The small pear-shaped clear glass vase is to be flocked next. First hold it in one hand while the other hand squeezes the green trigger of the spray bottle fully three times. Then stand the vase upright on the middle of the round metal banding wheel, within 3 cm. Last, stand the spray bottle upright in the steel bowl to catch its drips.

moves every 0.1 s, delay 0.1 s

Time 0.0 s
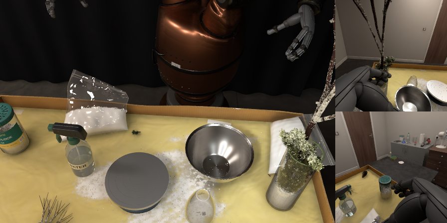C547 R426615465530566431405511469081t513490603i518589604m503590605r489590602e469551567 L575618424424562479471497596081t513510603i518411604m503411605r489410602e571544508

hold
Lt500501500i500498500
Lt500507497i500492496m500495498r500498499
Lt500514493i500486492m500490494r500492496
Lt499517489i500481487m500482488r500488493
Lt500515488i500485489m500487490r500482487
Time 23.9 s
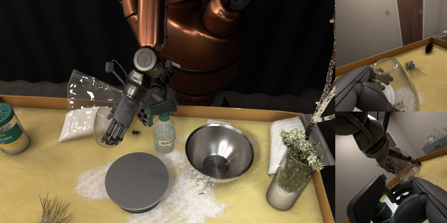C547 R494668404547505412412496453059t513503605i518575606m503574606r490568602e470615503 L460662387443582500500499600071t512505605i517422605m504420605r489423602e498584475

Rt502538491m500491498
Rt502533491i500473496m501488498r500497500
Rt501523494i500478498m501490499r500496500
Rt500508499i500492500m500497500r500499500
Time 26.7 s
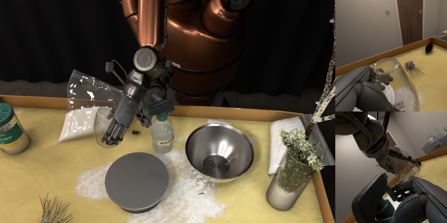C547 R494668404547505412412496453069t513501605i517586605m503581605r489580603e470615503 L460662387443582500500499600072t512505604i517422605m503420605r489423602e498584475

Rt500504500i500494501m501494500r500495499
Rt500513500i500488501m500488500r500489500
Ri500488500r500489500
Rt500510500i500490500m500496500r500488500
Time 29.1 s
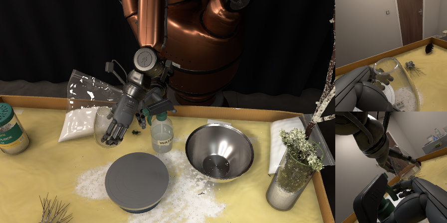C547 R494668404547505412412496453081t513489603i518589604m504589605r489589602e470615503 L460662387443582500500499600072t512505604i518422605m504420605r489423602e498584475

R497504499
R498503499
hold
hold
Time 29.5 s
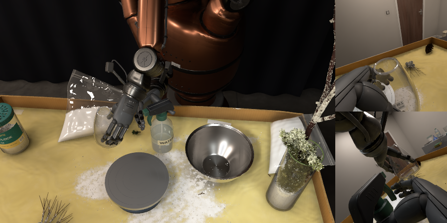C547 R493670404547505412412496453081t513490603i518588604m504589605r489589602e470616503 L460662387443582500500499600072t512505604i518422605m504420605r490423602e498584475

hold
hold
hold
R501499501 Lt501472502i499526498
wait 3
R497500506 L504497496
R493500513 L509495491
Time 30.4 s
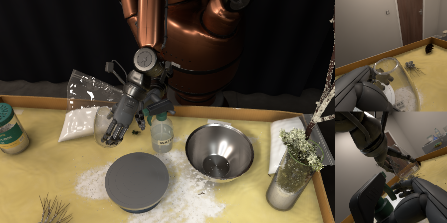C547 R493670405547505412412496453081t513490603i518588604m504589605r489589602e469616503 L460662386443582500500499600072t512505604i518422605m504420605r490423602e498584475

R489499520 L517495482500502500500
R487499524 L523498473500503500500
R487500525 L527505468500503500500
R488499524 L529512467500503500500
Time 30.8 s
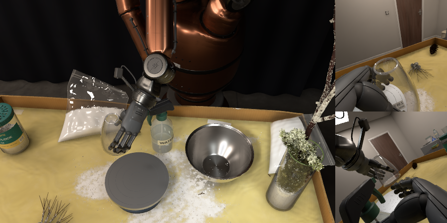C547 R487670415547506412412496453081t513490603i518588604m504589605r489589602e462612507 L469662376443582502503499600072t513505604i518422605m504420605r490423602e503586465

R488495517501500500500 L526519470500503500500
R488490510502501501500 L522522475499502501500
R482481510504502502500 L516518483
R474474515506502503500 L510511491500501500500e503515489
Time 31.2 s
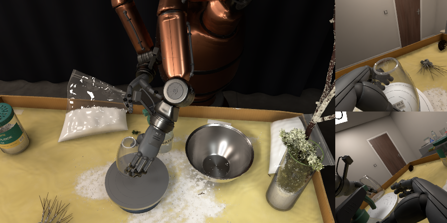C547 R481665420545509411411496454081t513490603i518588604m504589605r489589602e458605512 L479671365443582504506500600072t513505604i518422605m504420605r490423602e508595454

R468469519507503504500 L503505497
R466466520507504504500e493455528 L501501500
R466466519507504503500e497456530
R466466519508504503500
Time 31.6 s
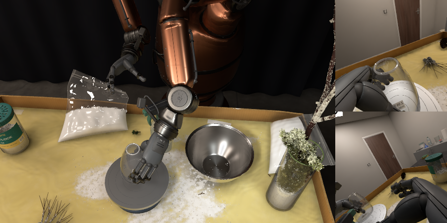C547 R466652428540521411409496459081t513490603i518588604m504589605r489589602e454587524 L479672364443582505507499600072t513505604i518422605m504420605r490423602e508597453

R467468518508503503500
R470471516507503503500
R478478512505502502500
R487486507503501501500
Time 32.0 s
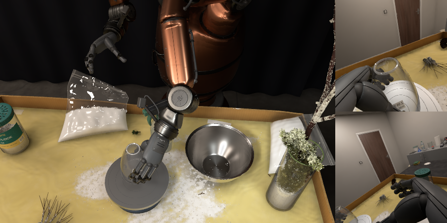C547 R454640435535531412407497462081t513490603i518588604m504589605r489589602e454573537 L479672364443582505507499600072t513505604i518422605m504420605r490423602e508597453

R494494503501501501500
hold
hold
R501499501 L500501500
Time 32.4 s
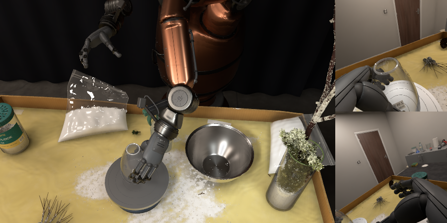C547 R452639436534533412407496463081t513490603i518588604m504589605r489589602e455572538 L479672364443582505507499600072t513505604i518422605m504420605r490423602e508597453

L500504500
L500509499
L501513499
R500500500 L501513499
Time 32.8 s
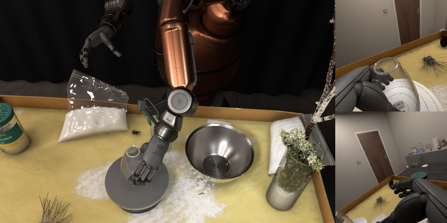C547 R452639436534532412407496463081t513490603i518588604m504589605r489589602e455572538 L479676364443582505507499600072t513505604i518422605m504420605r490423602e508600452

L501510499
L500506500
L500503501
hold
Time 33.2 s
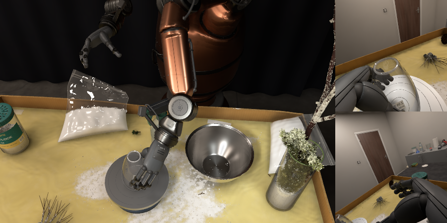C547 R452639436534532412407496463081t513490603i518588604m504589605r489589602e455572538 L479680364443582505507499600072t513505604i518422605m504420605r490423602e508602451

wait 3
Lt500487502i499513500m500506499r500503500
Lt499500500i500500501m500500501r500500501
Lt500502499i500498500m500498500r500498500
Lt500504498i500496500m500496500r500496500
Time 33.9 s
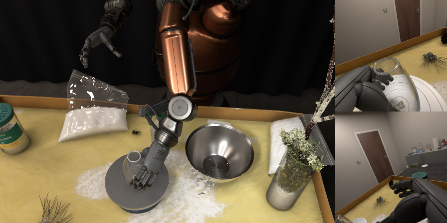C547 R452639436534532412407496463081t513490603i518588604m504589605r489589602e455572538 L479680364443582505507499600075t512507604i518421606m504419606r489422603e508602451

Lt502508496i500489498m500487497r500489499
Lt500511494i500486496r500486498
Lt500506497i500490497r500488498
Lt500500501i500496498m500497499r500493498
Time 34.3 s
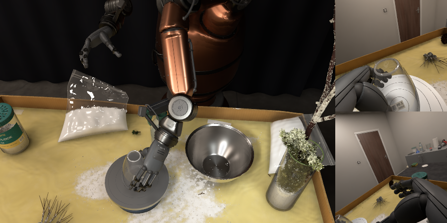C547 R452639436534532412407496463081t513490603i518588604m504589605r489589602e455572538 L479680364443582505507499600081t513516600i518409603m503407603r489410601e508602451

L501498500t502501500i500495497m500496498r500493496
L502495500r500495497
L505489500t499502499i500497498m500497498
L508482500
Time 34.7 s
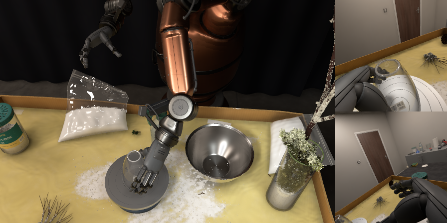C547 R452639436534532412407496463081t513490603i518588604m504589605r489589602e455572538 L480678364443582505507499600081t515517600i518403600m503403601r489403598e509601451

L510476499
L511472499
L513468499e506480505
L516464499e507478506
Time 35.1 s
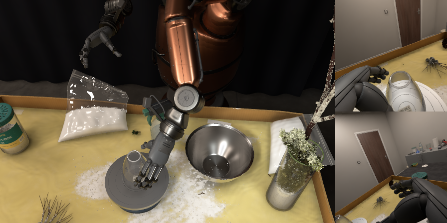C547 R452639436534532412407496463081t513490603i518588604m504589605r489589602e455572538 L484668363443582505507499600081t513518599i518403600m503402601r489402598e512592453

L516462502500499500500e508475509
L517462508500497500500e508471514
L516466519500494501500t500489505i500512506m500512505r500512504e504466523
L515471531499489502500t500488505e501461534
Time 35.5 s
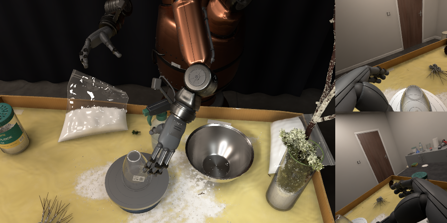C547 R452639436534532412407496463081t513490603i518588604m504589605r489589602e455572538 L492652365442582503504500600081t513518600i518403600m503403601r489402598e514580459

L514477541499486502500t500487504i500513504m500511503r500511504e500460543
L514484548500484502500t500489502i500511501m500510501r500510501e498465548
L515492550500483502500i500511500m500512500r500514501e493474550
L515498551500482502500t500498500i500510500m500513500r500512500e487484552
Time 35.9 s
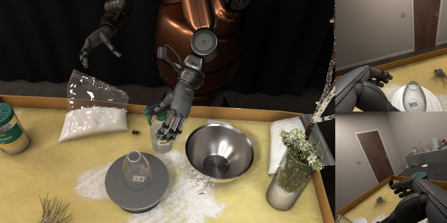C547 R452639436534532412407496463081t513490603i518588604m504589605r489589602e455572538 L498643383440579489482500598071t512503605i518420605m504418605r489418602e513565479

L514503550500483502500i500505500m500505500r500505500e480495553
L513507547499484502500t500497500i500504500m500504500r500503500e476504550
L512508538499486501500e478509541
L509507525499491501500t500496500i500501500e484509528
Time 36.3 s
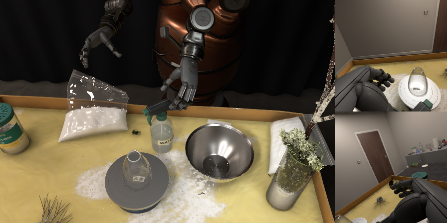C547 R452639436534532412407496463081t513490603i518588604m504589605r489589602e455572538 L503645403442577474459500591060t512500605i518428605m504427605r489427602e504565500

L504505513500495501500t500497500
L501502505500498500500t500497500
Lt500496500
hold
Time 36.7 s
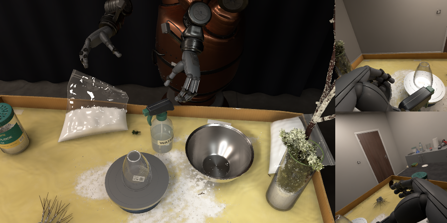C547 R452639436534532412407496463081t513490603i518588604m504589605r489589602e455572538 L505646408444577469452500588055t512496605i518428605m504428605r489428602e502567504

Lt500494500i500504500m500503500
Lt500499500i500500499m500501500
Lt500492500i500505500m500503500
L500501499t500501500i500498500m500499500
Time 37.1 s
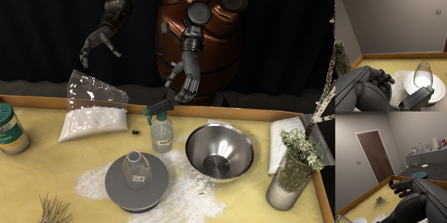C547 R452639436534532412407496463081t513490603i518588604m504589605r489589602e455572538 L505646408444577469453500588049t513491605i518430605m504430605r489428602e502567504

hold
L500500500
hold
hold
L499502500500499500500r500503500
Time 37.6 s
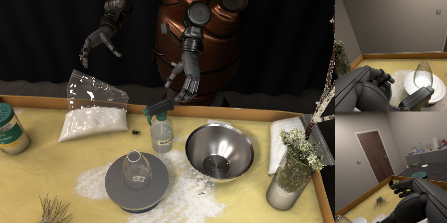C547 R452639436534532412407496463081t513490603i518588604m504589605r489589602e455572538 L505647408444577469453500588051t512493605i518429605m504429605r489428602e502567504

L496506498500498500500t501492499i500505500m500503500
L492512496500497500500t500497500i500503500
L489516495500496500500t501489499i500507500m500504500e482520499
L488518494500495500500t500502500i500499500m500501500e479526501
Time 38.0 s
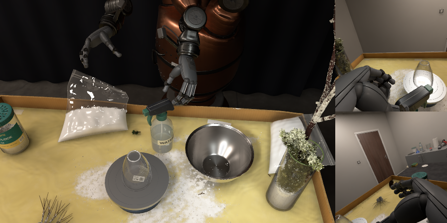C547 R452639436534532412407496463081t513490603i518588604m504589605r489589602e455572538 L502651406445577467449500586043t513487605i518433605m504432605r489430602e497573503

L488518494501496500500i500499500e479528502
L490515495501497500500
L493511496
L496507497e491514501
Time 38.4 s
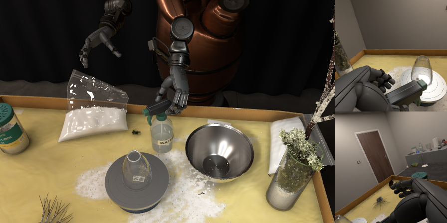C547 R452639436534532412407496463081t513490603i518588604m504589605r489589602e455572538 L498658404447577465445500583045t513490604i518432605m504432605r489431602e490582503

L498504499
hold
hold
L500499500t500495500i500505500m500505500r500505500
hold
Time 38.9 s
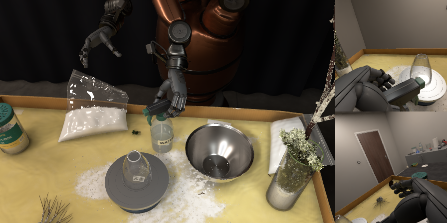C547 R452639436534532412407496463081t513490603i518588604m504589605r489589602e455572538 L497659404446577465445500583045t513490604i518432605m504432605r489431602e488585504

Lt500495500i500505500m500505500r500505500
Lt500496500i500505500m500505500r500505500
Lt500496500i500505500m500505500r500505500
Lt500496500i500505500m500505500r500505500
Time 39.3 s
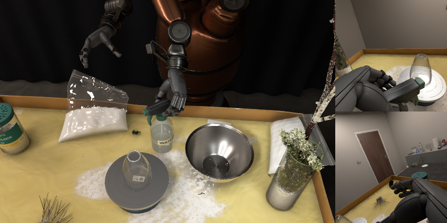C547 R452639436534532412407496463081t513490603i518588604m504589605r489589602e455572538 L497659404446577465445500583035t513485604i518437605m504438605r489436602e488585504

Lt500499500i500505500m500505500r500506500
Lt500501500i500505500m500505500r500506500
Li500505500m500505500r500506500
Li500505500m500505500r500506500
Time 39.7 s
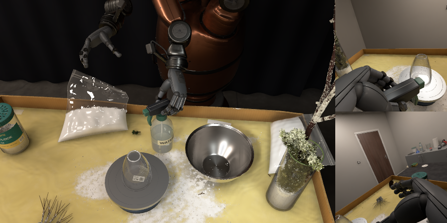C547 R452639436534532412407496463081t513490603i518588604m504589605r489589602e455572538 L497659404446577465445500584027t513484605i518444605m504445605r489444602e488585504

Li500505500m500505500r500506500
Li500505500m500505500r500506500
Li500505500m500505500r500506500
Li500506500m500501500r500501499
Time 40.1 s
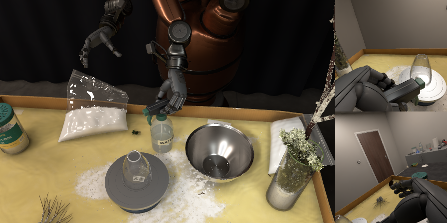C547 R452639436534532412407496463081t513490603i518588604m504589605r489589602e455572538 L497659404446577465445500583022t513485605i518450606m504450606r489451603e488585504

hold
Lt501483497i500506497m500503498r501503499
Lt502470491i499513493m500508496r501503499
Lt503462485i499518490m500510495r501504498
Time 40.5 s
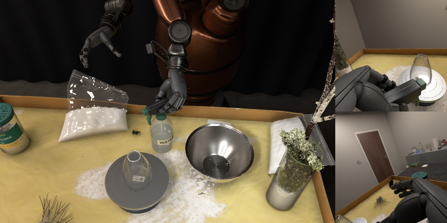C547 R452639436534532412407496463081t513490603i518588604m504589605r489589602e455572538 L497659404446577465445500583020t513484605i518452606m504451605r490452602e488585504

Lt503464486i498519490m500510495r500505498
Lt503464486i499520490m501511495
Li500521490
hold
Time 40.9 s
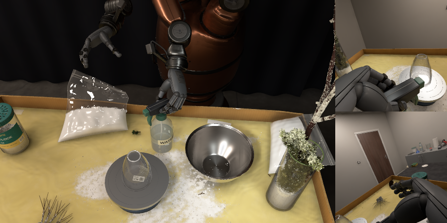C547 R452639436534532412407496463081t513490603i518588604m504589605r489589602e455572538 L497659404447577465445500584018t514483605i518452605m503452605r489452602e488585504

hold
hold
hold
hold
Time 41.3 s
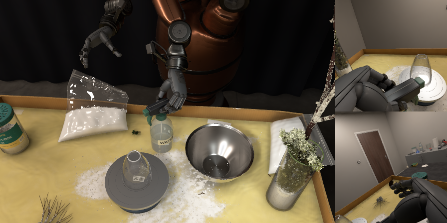C547 R452639436534532412407496463081t513490603i518588604m504589605r489589602e455572538 L497659404446577465445500584018t514483605i517452605m504452605r489453602e488585504

hold
L501497500
L501495500
L500489501
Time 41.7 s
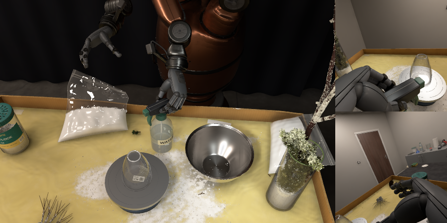C547 R452639436534532412407496463081t513490603i518588604m504589605r489589602e455572538 L497659404447577465445500584018t514483605i517452605m504452605r489453602e489584504

L500483501
L502474500
L504468499
L508463497
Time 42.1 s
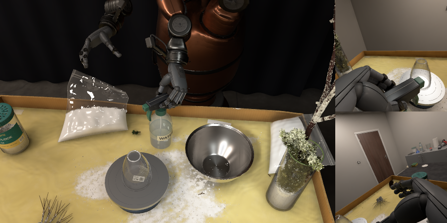C547 R452639436534532412407496463081t513490603i518588604m504589605r489589602e455572538 L497650403446577465445500583018t514483605i517452605m504452605r489453602e495574505

L514460494499501500500
L521460491
L527463488499502500500e545464489
L533467484e546469484
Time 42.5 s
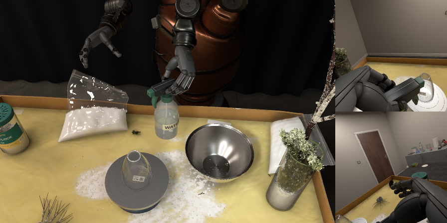C547 R452639436534532412407496463081t513490603i518588604m504589605r489589602e455572538 L504634400446577465446501584018t514483605i517452605m504452605r489453602e512559503

L539474481499502500500t501464485i499520490r501505498e543477482
L542483480499503499500e535485479
L543490480e527492476
L541498481499502500500e517498474
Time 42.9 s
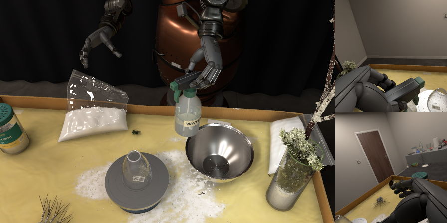C547 R452639436534532412407496463081t513490603i518588604m504589605r489589602e455572538 L521625392446577466449502586018t514483604i518452605m504452605r489453602e527551494

L537505482499502500500e512503472
L531508485499502500500e509505474
L524509490e506505479
L515507494499501500500e503504485
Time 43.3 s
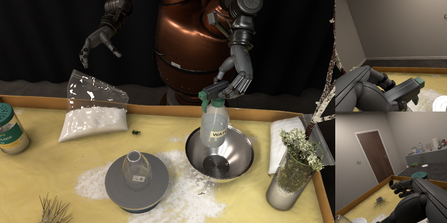C547 R452639436534533412407496463081t513490603i518588604m504589605r489589602e455572538 L536628385445577467451503587018t514483604i518452605m504452605r489453602e531553483

L508505497
L503502499
hold
hold
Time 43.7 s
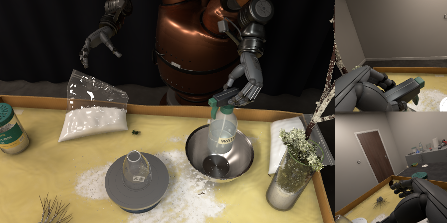C547 R452639436534532412407496463081t513490603i518588604m504589605r489589602e455572538 L539630383445576467452503588018t514483604i518452605m504452605r489453602e531554480

hold
hold
hold
L500504500
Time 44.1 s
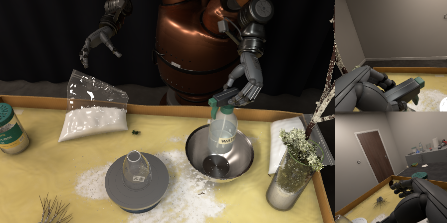C547 R452639436534532412407496463081t513490603i518588604m504589605r489589602e455572538 L539630383445576467452503588018t514482604i518452605m504452605r489453602e531554480

L501511500501500500500
L501523500
L501532500
L501537500
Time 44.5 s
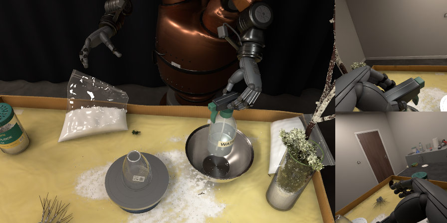C547 R452639436534532412407496463081t513490603i518588604m504589605r489589602e455572538 L539637383445577468452503588018t514482604i518452605m504452605r489453602e526559474

L501538500501500499500
L501534501
L501528501
L501520501
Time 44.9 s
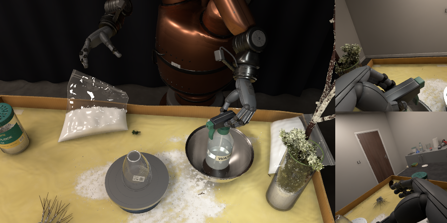C547 R452639436534533412407496463081t513490603i518588604m504589605r489589602e455572538 L540653383445578468452502588018t514482604i518452605m504452605r489453602e518570465

L501514501
L500507501
L500503501
hold
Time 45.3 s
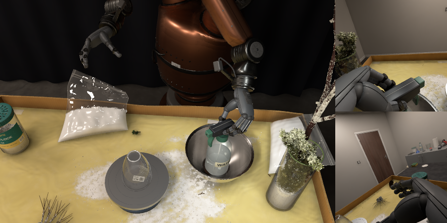C547 R452639436534532412407496463081t513490603i518588604m504589605r489589602e455572538 L539658383445577468452502588018t514482604i518452605m504452605r489453602e517574463

hold
hold
L500499500500500500500
Lt500464486i498520491m500510496r501506497
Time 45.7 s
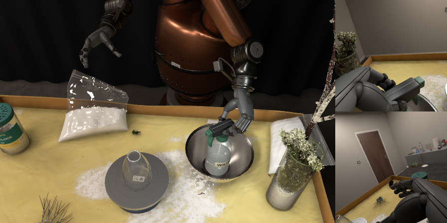C547 R452639436534532412407496463081t513490603i518588604m504589605r489589602e455572538 L539658383445577468452502588018t514482604i518452605m504452605r489453602e517574463

hold
hold
hold
hold
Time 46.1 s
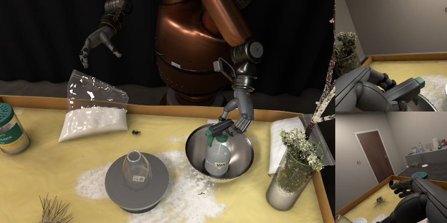C547 R452639436534532412407496463081t513490603i518588604m504589605r489589602e455572538 L539658383445577468452502588018t514482605i519452606m505452606r490452602e517574463

hold
hold
Lt499474492i498514494m500507497r500504498
Lt499492499i499504499m500502499r500501500
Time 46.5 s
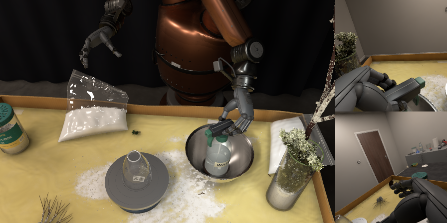C547 R452639436534532412407496463081t513490603i518588604m504589605r489589602e455572538 L539658383445577468452502588018t514483605i519452606m505452606r490452602e517574463

Lt500501500i500499500m500499500r500499500
Lt500503500i500496500m500496500r500497500
Lt500504500i500493500m500493500r500493500
Lt499507499i500485499m500486499r500488500
